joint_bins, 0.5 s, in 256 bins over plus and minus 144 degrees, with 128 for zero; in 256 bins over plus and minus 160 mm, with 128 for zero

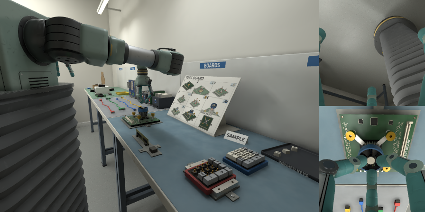R joints 74 59 -69 99 -139 122 86, 485 -369 126, -1 0 -100, 0 100 0, 17, tips 0 -17 145, 15 8 144, -14 8 144. L joints 108 27 -87 106 -112 118 -50, 444 90 283, 0 0 -100, 0 -100 0, 142, tips 0 82 147, 71 -41 147, -71 -41 147. Torso joints 377. Base. Camera -410 -476 300, 97 2 -22, 1 -100 -1

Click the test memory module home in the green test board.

130 131 125 132 131 125 109 43 128 119 133 139 134 135 117 134 135 128 128 128 128 128 128 128 255 128 128 128 128 128 128 128 128 128 128 128 128 128
